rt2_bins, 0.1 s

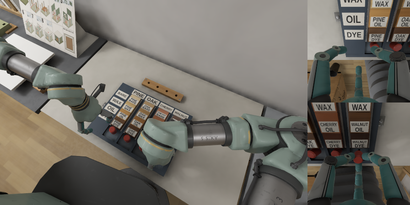R 303 -91 70, 0 0 -100, -64 -77 0, 19, tips 0 -19 146, 15 9 146, -14 8 146. L 341 174 89, 0 0 -100, 35 -94 0, 67, tips 0 41 146, 36 -21 147, -36 -21 147. Base. Camera 212 -118 655, 43 17 -88, 34 -94 -2

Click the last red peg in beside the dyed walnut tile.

0 128 127 124 129 126 128 248 128 128 128 128 128 128 128 128 128 128 128 128 128 128 128 135 128 128 128 128 128 128 128 128 128 128 128 128
